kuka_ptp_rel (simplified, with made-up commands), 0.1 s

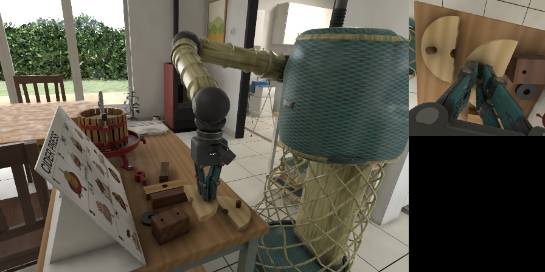R joints 100 -1 74 92 100 73 -5, 616 285 887, 0 1 -100, 100 9 0, 10. Torso joints 615. Camera 783 795 1239, -27 -90 -35, -96 27 4

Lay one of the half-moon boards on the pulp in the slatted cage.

PTP_REL {A1 1.05, A2 1.31, A3 0.27, A4 -0.29, A5 1.30, A6 0.60, A7 3.94}
GRIP(0.0)
